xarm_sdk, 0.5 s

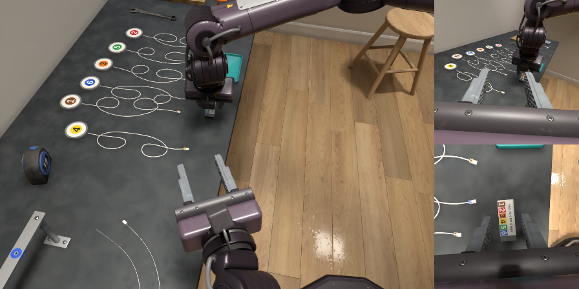R 524 -473 34, 0 -42 -91, -100 1 0, 42. L 515 -149 212, 35 -93 -12, -93 -36 7, 50. Camera 485 140 649, 2 -61 -79, -100 -7 4
right.set_servo_cartesian([523.6, -472.6, 33.6, 179.9, -25.0, -90.3])
right.set_gripper_position(325)
left.set_servo_cartesian([514.6, -148.7, 211.6, 149.9, -82.2, -39.3])
left.set_gripper_position(386)

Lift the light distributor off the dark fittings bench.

right.set_servo_cartesian([523.2, -480.5, 16.2, 180.1, -25.0, -90.3])
left.set_servo_cartesian([514.6, -148.7, 211.7, 149.8, -82.2, -39.2])
